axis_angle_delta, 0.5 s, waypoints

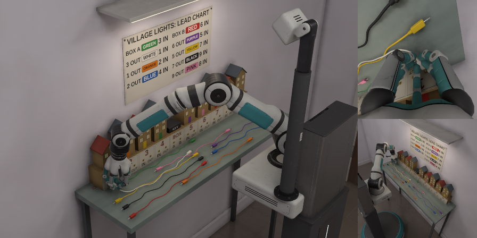R 558 460 899, 15 1 -99, 99 2 15, 17, tips 0 -16 147, 15 -5 146, 11 13 147, -11 12 147, -15 -5 146. Base. Camera -800 1597 2229, 58 -64 -50, -74 -67 1

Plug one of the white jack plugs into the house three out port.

position: 0.4 -0.1 0.6; rotation: 0.03 -1.00 0.00 3.6; gripper: 1.9; thumb: 0.0 0.0 0.0; index: 0.1 0.0 0.0; middle: -2.6 0.0 -1.1; ring: 2.5 -0.6 -1.3; little: 0.0 0.0 0.0
base: 0.0 0.0 0.0
